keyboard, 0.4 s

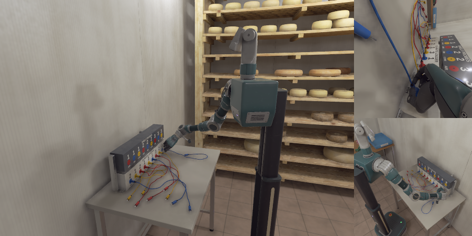R -109 700 1550, -63 74 24, -34 1 -94, 2, tips 17 34 106, 19 58 108, 7 45 65, -10 43 57, -21 41 52. Base. Camera 733, -1 27 96, 100 2 0

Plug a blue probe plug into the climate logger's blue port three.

> a3 r1 w1 x2
